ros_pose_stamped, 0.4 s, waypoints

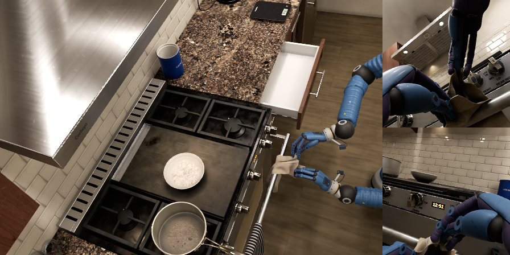R 868 -159 846, 75 19 -64, 60 -61 52, 0, tips 9 46 141, 22 37 139, 6 54 148, -11 41 138. L 885 -127 774, 60 -76 -25, -29 8 -95, 0, tips 8 -36 143, 16 -45 143, 5 -49 145, -11 -42 138. Camera 1418 565 2310, -9 -61 -79, -92 36 -17
right_pose: {position: {x: 0.8681, y: -0.1592, z: 0.8458}, orientation: {x: 0.796, y: 0.430, z: 0.412, w: 0.103}}
right_gripper: {position: 0.0000}
right_thumb: {thumb_x: 0.0092, thumb_y: 0.0463, thumb_z: 0.1411}
right_index: {index_x: 0.0220, index_y: 0.0366, index_z: 0.1391}
right_middle: {middle_x: 0.0055, middle_y: 0.0538, middle_z: 0.1476}
right_ring: {ring_x: -0.0108, ring_y: 0.0415, ring_z: 0.1378}
left_pose: {position: {x: 0.8845, y: -0.1268, z: 0.7741}, orientation: {x: -0.324, y: 0.721, z: -0.595, w: 0.147}}
left_gripper: {position: 0.0000}
left_thumb: {thumb_x: 0.0085, thumb_y: -0.0361, thumb_z: 0.1430}
left_index: {index_x: 0.0159, index_y: -0.0448, index_z: 0.1426}
left_middle: {middle_x: 0.0047, middle_y: -0.0494, middle_z: 0.1451}
left_ring: {ring_x: -0.0106, ring_y: -0.0419, ring_z: 0.1377}

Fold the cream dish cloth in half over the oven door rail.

right_pose: {position: {x: 0.8858, y: -0.1747, z: 0.8790}, orientation: {x: 0.832, y: 0.404, z: 0.380, w: 0.004}}
right_thumb: {thumb_x: 0.0173, thumb_y: 0.0713, thumb_z: 0.1361}
right_index: {index_x: 0.0194, index_y: 0.0301, index_z: 0.1348}
right_middle: {middle_x: 0.0051, middle_y: 0.0343, middle_z: 0.1376}
left_pose: {position: {x: 0.8842, y: -0.1268, z: 0.7742}, orientation: {x: -0.327, y: 0.723, z: -0.592, w: 0.141}}
left_thumb: {thumb_x: 0.0170, thumb_y: -0.0662, thumb_z: 0.1379}
left_index: {index_x: 0.0184, index_y: -0.0276, index_z: 0.1340}
left_middle: {middle_x: 0.0055, middle_y: -0.0363, middle_z: 0.1377}
left_ring: {ring_x: -0.0106, ring_y: -0.0426, ring_z: 0.1376}
